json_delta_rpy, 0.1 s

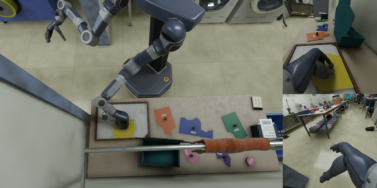R 499 -463 101, 44 56 -71, 78 -62 0, 96, tips 15 -12 123, 21 106 124, 4 106 125, -13 107 122, -28 104 102. L 578 321 25, 40 51 -76, 80 -60 2, 4, tips 14 -32 124, 16 -58 126, 7 -44 65, -10 -42 58, -22 -41 52. Base. Camera 593 498 1133, -22 -22 -95, -71 70 0

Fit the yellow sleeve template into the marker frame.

{"left": {"position": {"x": -0.4, "y": -0.7, "z": 1.4}, "grip": 0.01, "thumb": {"thumb_x": -1.6, "thumb_y": 7.7, "thumb_z": 1.9}, "index": {"index_x": -1.1, "index_y": -6.4, "index_z": 2.3}}}
